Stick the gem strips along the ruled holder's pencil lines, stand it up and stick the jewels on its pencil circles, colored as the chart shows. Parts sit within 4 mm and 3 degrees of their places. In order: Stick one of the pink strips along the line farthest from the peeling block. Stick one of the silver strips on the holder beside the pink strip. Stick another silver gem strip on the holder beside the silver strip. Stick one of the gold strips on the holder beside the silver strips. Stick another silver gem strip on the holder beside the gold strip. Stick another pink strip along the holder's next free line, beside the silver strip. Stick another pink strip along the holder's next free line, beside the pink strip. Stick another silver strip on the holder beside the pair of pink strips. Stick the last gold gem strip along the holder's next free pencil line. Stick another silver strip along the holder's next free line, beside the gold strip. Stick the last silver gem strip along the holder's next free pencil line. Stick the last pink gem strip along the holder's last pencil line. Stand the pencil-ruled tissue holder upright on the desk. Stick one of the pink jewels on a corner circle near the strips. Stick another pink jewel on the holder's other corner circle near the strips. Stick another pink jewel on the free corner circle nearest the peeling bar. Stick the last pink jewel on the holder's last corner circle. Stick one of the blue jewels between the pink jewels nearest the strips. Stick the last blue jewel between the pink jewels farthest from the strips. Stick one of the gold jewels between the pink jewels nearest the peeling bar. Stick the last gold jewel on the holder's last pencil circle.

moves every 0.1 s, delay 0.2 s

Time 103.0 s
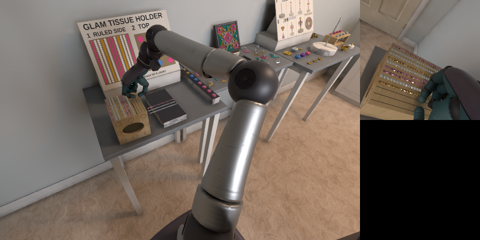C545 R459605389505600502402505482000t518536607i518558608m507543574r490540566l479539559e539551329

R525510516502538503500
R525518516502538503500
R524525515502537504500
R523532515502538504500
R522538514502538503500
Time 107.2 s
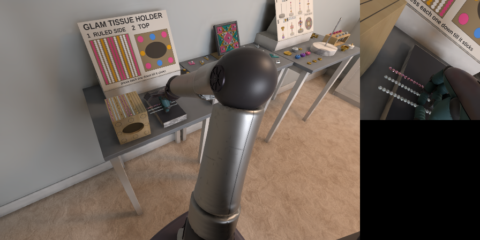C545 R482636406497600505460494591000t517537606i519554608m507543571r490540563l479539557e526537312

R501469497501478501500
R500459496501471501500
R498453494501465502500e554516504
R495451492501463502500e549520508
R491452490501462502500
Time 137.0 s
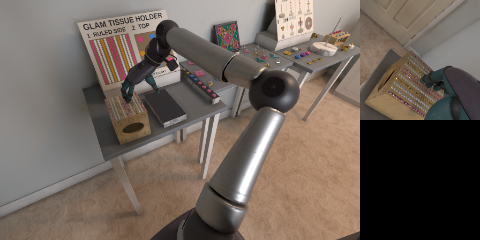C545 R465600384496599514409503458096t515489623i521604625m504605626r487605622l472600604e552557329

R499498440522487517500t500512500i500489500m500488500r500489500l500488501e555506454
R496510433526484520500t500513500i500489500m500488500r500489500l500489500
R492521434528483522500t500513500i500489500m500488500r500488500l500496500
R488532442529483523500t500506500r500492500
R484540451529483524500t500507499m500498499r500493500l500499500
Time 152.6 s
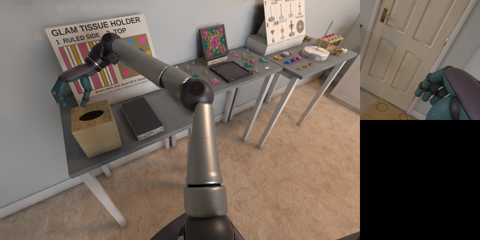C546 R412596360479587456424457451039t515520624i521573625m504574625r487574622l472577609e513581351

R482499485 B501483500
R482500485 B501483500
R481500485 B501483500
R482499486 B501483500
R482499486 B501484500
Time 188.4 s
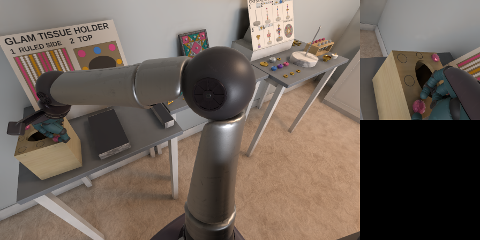C545 R403608334500600500406500534014t518526607i518566608m506544565r490543557l478541552e511535299

R508482507m500500506r500497504l500499502
R516478517t499500500m500500505r500498504l500500502
R530476533500499500500r500500502
R542477546500498500500r500500502
R551485557500498500500r500500502l501500502e528505511
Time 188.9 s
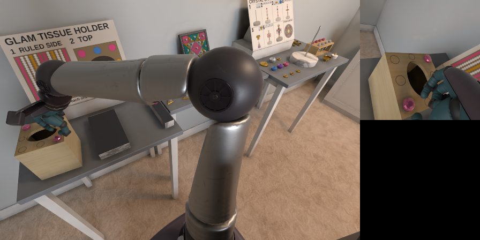C545 R406602337500600500406500534014t517526607i517568608m506544573r490539563l478540556e513535299

R555494561500497500500r500500502
R556505563
R556514563500498500500r500501501
R555521562500498500500l500499501
R554527561500498500500
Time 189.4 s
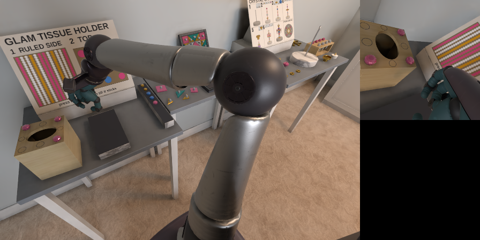C545 R425599360500600500405500531014t517526607i517568608m506544574r490539565l479540559e523537303

R553531560500498500500
R552535558500498500500
R552538557
R551540556500498500500e526535538
R550543556e524538538
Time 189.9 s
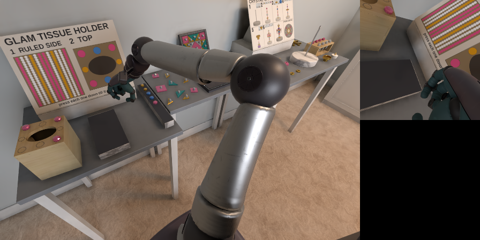C545 R446610384500600500404500529014t517526607i517568608m506544574r490540566l478539560e534545316

R547544554501498500500e522540537
R542541547
R535536539
R526527528
R518520520
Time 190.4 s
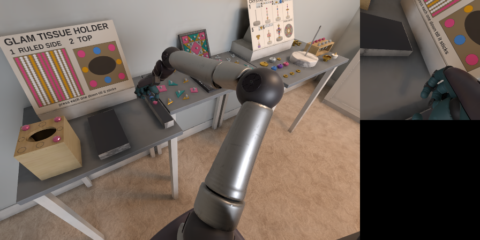C545 R466624408499600500403499526014t517526607i517568608m506544574r490540566l478539560e545557334

R510511511500499500500
R505505505
hold
hold
hold
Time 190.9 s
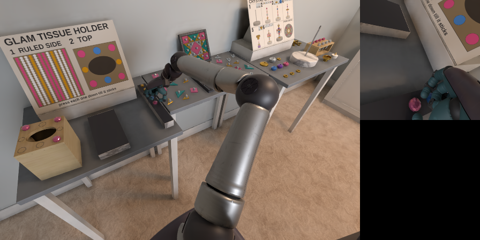C545 R472631415499600500403499525014t517526607i517568608m506544574r490540566l478539560e548564339

hold
hold
hold
R499499498
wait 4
R498501499
R497504498
R496507498
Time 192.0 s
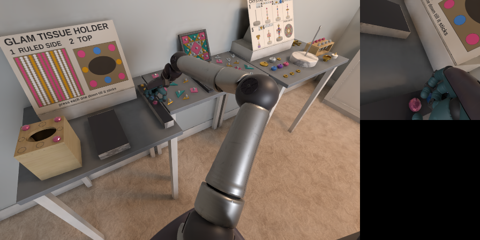C545 R471631415499600500403499525014t517526607i517568608m506544574r490540566l478539560e548564339

R497508498
R499507498
R500506499
hold
hold
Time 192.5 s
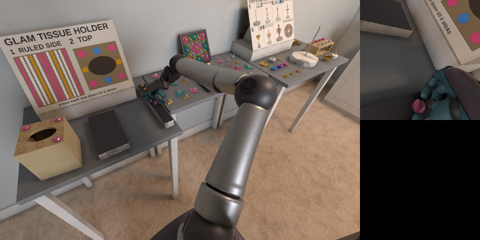C545 R470634415499600500403500525014t517526607i517568608m506544574r490540566l478539560e547564340

hold
hold
Rt501505500i501495500
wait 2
Ri499500500
Rt500497500i500499500
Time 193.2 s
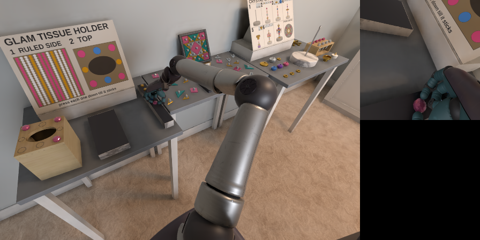C545 R470634415499600500403499525010t517529607i518565608m506544574r490540566l478539560e547565340

Rt500499499i500497499m500500499r500500499l501500499
Rt500501498i501496498m500500497r500500497l501500497
Rt500503498i501495498
Rt500503499m500500497r500500497l501500497
Rm500500497r500500497l501500497
Rm500500497
R500499499m500500497r500500497l500500498
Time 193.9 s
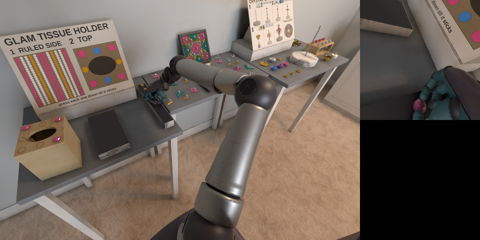C545 R470634415499600500403500525008t518530606i518563607m506544571r490540563l479539557e547565340

R500497499m500500497l500501498
R500495499
R495489494m500501498r500501499
R488482487500501500500t500503499i500495499m500501498l500501499
R476472475
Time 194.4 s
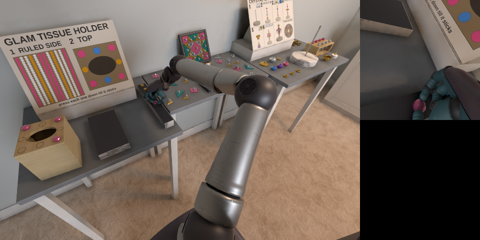C545 R470634415500600500403500525008t518531606i518563607m507544566r490540559l479540553e547565340

R463463462i501495499r499501499l500501499
R453456452500501500500
R448453446
R445453443500502500500r500502499e475464468
R444455442
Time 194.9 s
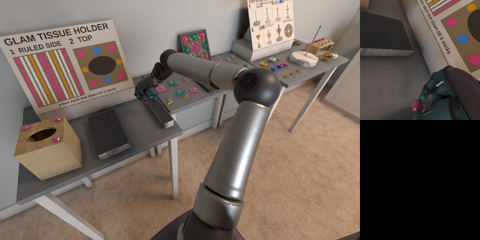C545 R461623405499600500403500526008t518530607i518562608m507545564r490541558l479541552e543556334

R443457441500502500500
R442460440
R441463439500502500500
R441466438
R440470437
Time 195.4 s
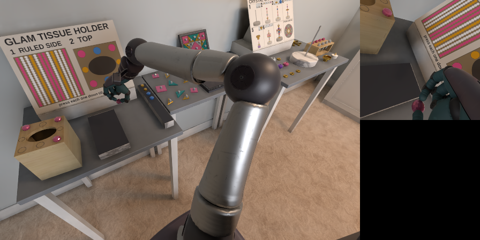C545 R439606383500600500404500528008t518530607i518562608m507545564r490543557l479541552e532542321

R439474437500502500500
R438480436e466491483
R437487435500502501500e466495488
R438497435500502501500e464498493
R438507435500502501500e461501496
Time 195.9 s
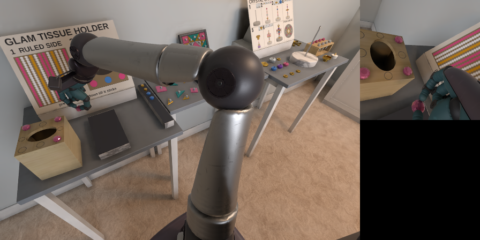C545 R412597355500600500405500531008t518530607i518562608m507545564r490543557l479541552e516538307

R444516441500502501500e460504498
R453523450e463505500
R465524461e470505500
R476521473500501501500e478504500
R486516483e485503500
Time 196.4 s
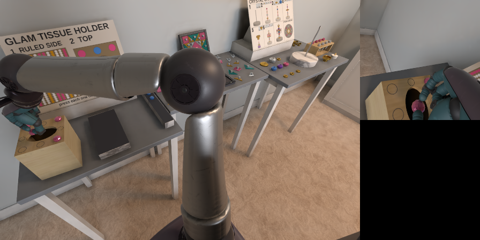C545 R389600332500600500406500534008t518530607i518562608m507545564r490543557l479541552e502538305

R493509491e492502500
Re496501500
hold
R501499500501500500500
hold
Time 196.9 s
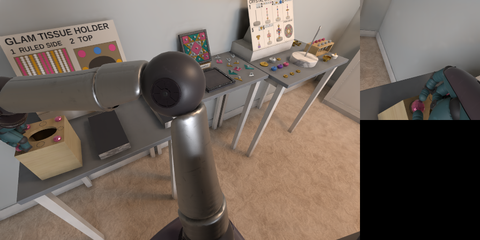C545 R382606324500600499406500534008t518530607i518562608m507545564r490543557l479541552e496539305

hold
hold
R502501499
R502503499
R502505499
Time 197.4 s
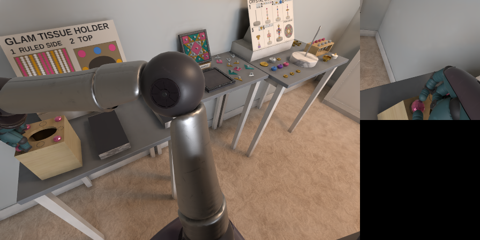C545 R382606324500600500406500534008t518530607i518562608m507545564r490543557l479541552e496539305

R502505500
R502504500
R501504500
R501503500
R501504499
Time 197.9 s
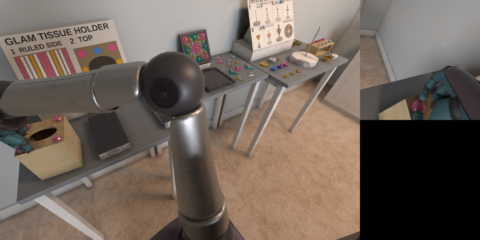C545 R382608324500600500406500534008t518530607i518562608m507545564r490543557l479541552e496539305

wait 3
R501501500t500502499i500498499
R501499500t500500501i500499500
Rt500498500i500502500
R501498500t500495501i500504500
R501496499t500495501i500505500
R502493499t500497500m500499502r500499502l500499501
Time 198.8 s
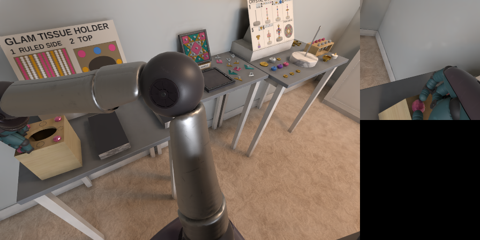C545 R382608324500600500406500534008t518530607i518562608m507545564r490543557l479541552e495540305

R502489499i499502500m500499505l500499504
R503486501m500500506r500497504l500499503
R509481509m500500506r500497504
R517477519500499500500t500501500m500500505r500498504l501498503
R532473536r500500502
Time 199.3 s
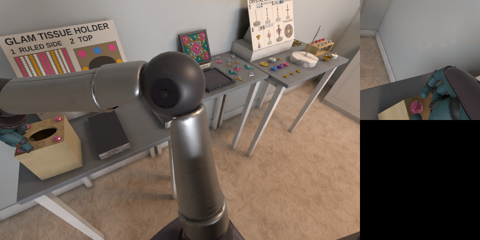C545 R382606324500600500406500534015t518526607i517567608m507544568r490541560l478540555e496539305

R545473551500498500500m500500502r500500502l501499503e533497506
R554479562500498500500r500500502e538499509
R559487567500498500500r500500502e538502513
R561498569500498500500l500501501
R562506569500498500500r500501501
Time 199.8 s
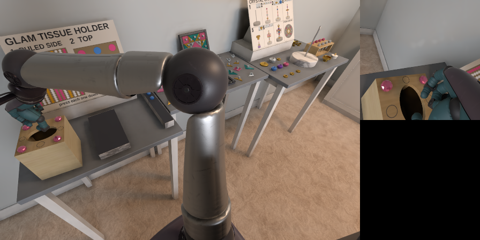C545 R394597339500600500406500533014t518526607i517568608m507544574r490539564l479538558e506538306

R561514569500498500500
R561519568500498500500l500500501
R560524567
R560528567500498500500
R559531566e529527535
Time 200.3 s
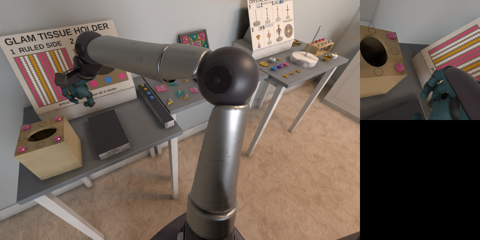C545 R417599366500600500405500530014t518527607i517568608m507544574r490540566l479539559e519541313

R558535565500498500500e528531537
R557537564e526534537
R556540563e524537536
R555543562500499500500
R553544559
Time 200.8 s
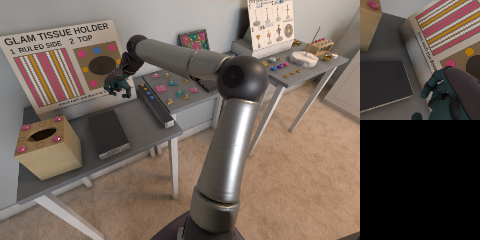C545 R440612392499600500404499528014t518527607i517568608m507544574r490540566l479539560e531551326

R547541552500498499500
R539536543
R529528532
R520520522
R512512513501500500500
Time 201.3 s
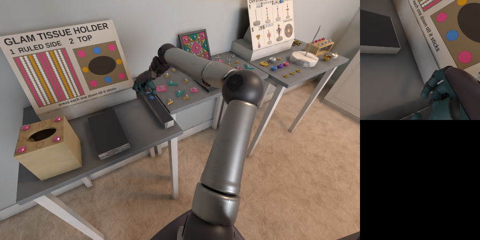C545 R461625418500600499403500526014t518527607i517568608m507544574r490540566l479539560e539564343

hold
hold
hold
hold
R498501498
